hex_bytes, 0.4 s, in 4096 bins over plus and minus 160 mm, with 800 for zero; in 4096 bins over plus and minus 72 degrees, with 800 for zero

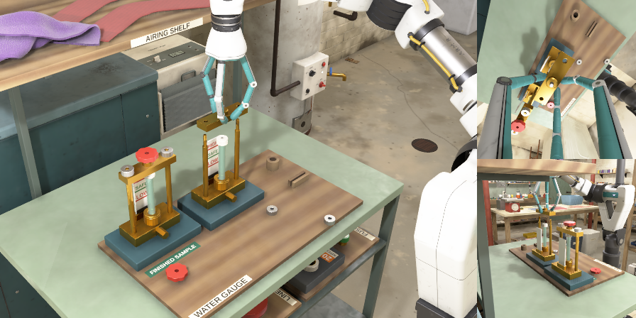R -14 627 1092, 1 100 0, 71 -1 -70, 27, tips 0 -30 199, 11 9 197, -12 9 197. Base. Camera 889, 1 56 83, 100 -2 0

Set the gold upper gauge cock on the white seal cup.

80A7F58168047FC800EE7800800800800800800800800800800800800
